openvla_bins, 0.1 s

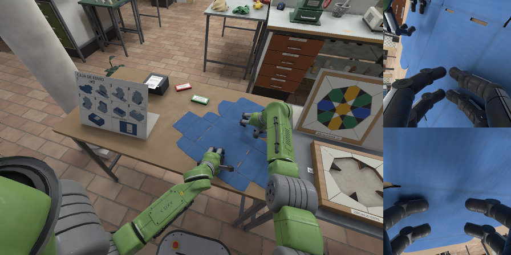R 306 -12 865, -6 17 98, -92 -39 1, 44, tips 18 -30 130, 18 30 130, -18 30 130, -18 -30 130. L 122 123 744, 42 -18 89, 1 98 20, 3, tips 18 9 146, 18 -9 147, -18 -10 147, -18 6 146. Base. Camera 689, 0 -62 -79

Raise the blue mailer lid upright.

119 129 128 128 128 128 91 128 128 128 128 128 128 128 128 128 128 128 128 125 134 123 128 128 128 6 128 128 128 128 128 128 128 128 128 128 129 128 128 128 128
